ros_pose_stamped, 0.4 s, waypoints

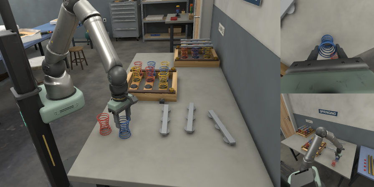R 146 -441 78, 0 0 -100, -98 -18 0, 57. Base. Camera -252 -1086 628, 54 69 -48, 76 -64 -6
pose: {position: {x: 0.1465, y: -0.4414, z: 0.0776}, orientation: {x: -0.767, y: 0.642, z: 0.000, w: 0.000}}
gripper: {position: 0.0566}
base: {forward: 0.0000, left: 0.0000, turn_left: 0.000}

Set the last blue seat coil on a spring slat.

pose: {position: {x: 0.1737, y: -0.4247, z: 0.1087}, orientation: {x: -0.767, y: 0.642, z: -0.001, w: 0.000}}
gripper: {position: 0.0466}
base: {forward: 0.0002, left: 0.0001, turn_left: 0.000}
